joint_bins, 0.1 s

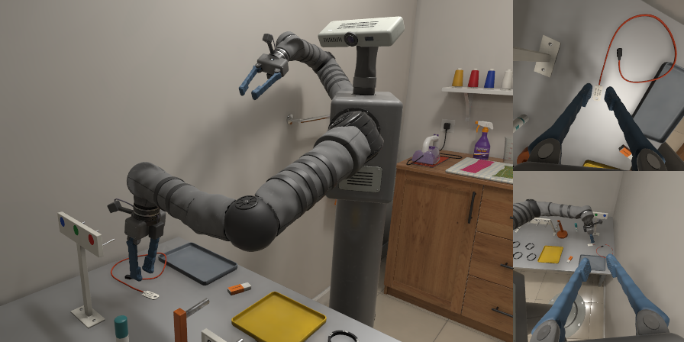R joints 142 58 -99 135 -78 51 -6, 370 -43 498, 39 72 -58, 92 -33 21, 33. L joints 53 61 -58 101 -141 100 -10, 542 374 70, 16 -4 -99, -24 -97 0, 27. Camera 49 1190 593, 22 -94 -27, -97 -24 1

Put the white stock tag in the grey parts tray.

128 128 128 128 128 128 128 68 125 127 128 126 128 123 128 55
